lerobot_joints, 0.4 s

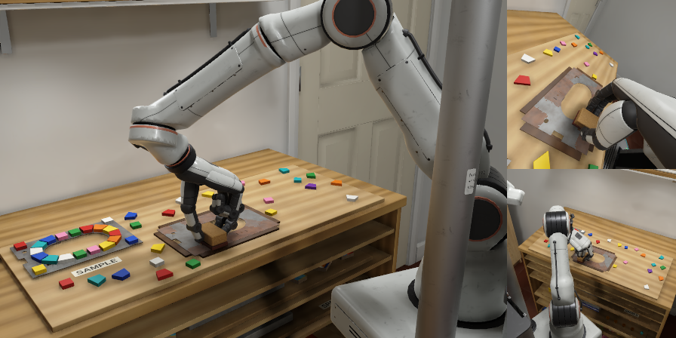R joints -52 28 97 -58 94 109, 462 327 45, 1 2 -100, 30 -95 -1, 34, tips 23 39 176, 33 94 178, 9 94 177, -15 61 80, -31 59 73. Torso joints 447. Base. Camera -536 608 550, 88 -34 -33, -36 -93 -1
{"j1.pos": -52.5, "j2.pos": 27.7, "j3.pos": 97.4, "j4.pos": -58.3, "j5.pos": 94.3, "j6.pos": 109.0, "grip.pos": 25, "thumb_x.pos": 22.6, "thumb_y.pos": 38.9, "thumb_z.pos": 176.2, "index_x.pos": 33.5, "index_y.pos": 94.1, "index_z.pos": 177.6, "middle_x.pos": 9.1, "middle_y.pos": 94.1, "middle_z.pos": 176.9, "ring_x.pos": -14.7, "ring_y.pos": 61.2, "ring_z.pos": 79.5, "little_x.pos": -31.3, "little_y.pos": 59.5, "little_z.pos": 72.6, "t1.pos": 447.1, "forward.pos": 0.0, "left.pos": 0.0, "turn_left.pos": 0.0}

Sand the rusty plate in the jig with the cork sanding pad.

{"j1.pos": -44.3, "j2.pos": 21.9, "j3.pos": 106.9, "j4.pos": -59.1, "j5.pos": 86.5, "j6.pos": 108.2, "grip.pos": 14, "thumb_x.pos": 25.1, "thumb_y.pos": 68.7, "thumb_z.pos": 167.1, "index_x.pos": 31.7, "index_y.pos": 79.2, "index_z.pos": 173.5, "middle_x.pos": 8.5, "middle_y.pos": 82.1, "middle_z.pos": 172.8, "ring_x.pos": -15.0, "ring_y.pos": 61.7, "ring_z.pos": 79.1, "little_x.pos": -30.6, "little_y.pos": 59.4, "little_z.pos": 72.6, "t1.pos": 446.8, "forward.pos": -0.2, "left.pos": -0.1, "turn_left.pos": 0.0}
